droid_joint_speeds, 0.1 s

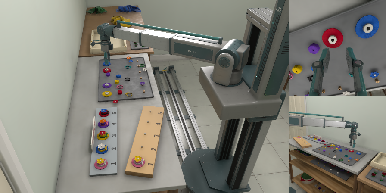R joints 42 86 183 185 0 -86 -25, 663 -553 81, 0 0 -100, -29 -96 0, 35. Torso joints 656. Base. Camera 602 1054 944, -10 -80 -59, -99 13 0

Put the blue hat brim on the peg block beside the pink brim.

[0.13, -0.02, 0.075, 0.075, 0.00, 0.03, -0.13, 0.64, 0.000, 0.000, 0.000, 0.00]
